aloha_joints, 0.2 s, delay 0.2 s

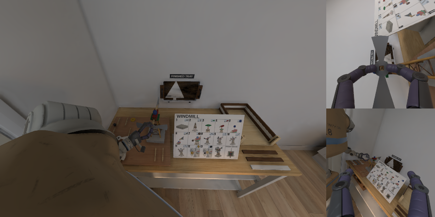R joints 42 56 -15 84 -84 52 104, 382 -260 456, 5 100 -7, 95 -3 30, 126, tips 0 -74 146, 0 74 147. L joints -41 -5 36 115 -29 21 11, 297 404 234, 100 4 0, 0 0 -100, 19, tips 0 20 131, 0 -16 131. Torso joints 606. Base. Head 48 41. Camera 70 61 724, 50 56 -66, 74 -67 0
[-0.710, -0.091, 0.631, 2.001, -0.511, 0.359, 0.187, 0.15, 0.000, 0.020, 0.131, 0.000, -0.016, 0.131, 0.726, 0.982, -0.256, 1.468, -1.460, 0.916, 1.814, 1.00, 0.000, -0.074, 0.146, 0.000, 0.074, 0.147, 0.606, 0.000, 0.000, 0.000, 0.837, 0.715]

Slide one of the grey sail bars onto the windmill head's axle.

[-0.702, -0.084, 0.633, 1.999, -0.509, 0.348, 0.190, 0.04, 0.000, 0.013, 0.127, 0.000, -0.006, 0.126, 0.725, 0.983, -0.256, 1.468, -1.460, 0.916, 1.814, 1.00, 0.000, -0.074, 0.146, 0.000, 0.074, 0.147, 0.606, 0.000, 0.000, 0.001, 0.836, 0.715]
